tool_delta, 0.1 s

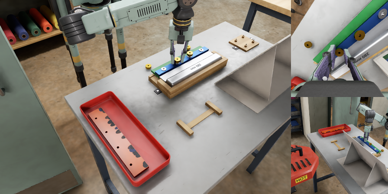R 121 532 718, 0 100 0, 99 0 -12, 24. Base. Camera 603, -1 73 69, 100 1 0

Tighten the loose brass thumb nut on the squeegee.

R500501500500500501512 B500500500
